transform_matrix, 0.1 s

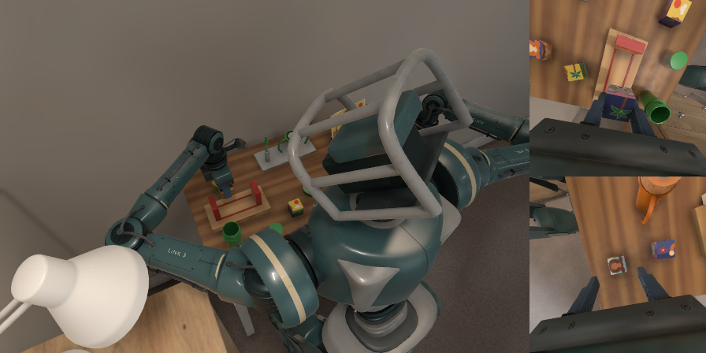R 236 -394 110, 2 21 -98, 99 -13 -1, 68. L 429 155 143, -4 -3 -100, -99 10 4, 39. Base. Camera -166 327 969, 54 -28 -79, -53 -85 -6
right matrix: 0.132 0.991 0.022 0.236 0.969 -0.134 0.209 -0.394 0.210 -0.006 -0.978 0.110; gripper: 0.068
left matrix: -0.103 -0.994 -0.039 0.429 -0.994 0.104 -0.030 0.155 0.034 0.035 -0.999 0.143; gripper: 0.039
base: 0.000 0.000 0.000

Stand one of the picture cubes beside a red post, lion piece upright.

right matrix: 0.131 0.991 0.023 0.234 0.970 -0.133 0.204 -0.397 0.205 -0.005 -0.979 0.094
left matrix: -0.164 -0.986 0.002 0.433 -0.986 0.164 -0.009 0.165 0.009 -0.004 -1.000 0.133; gripper: 0.033
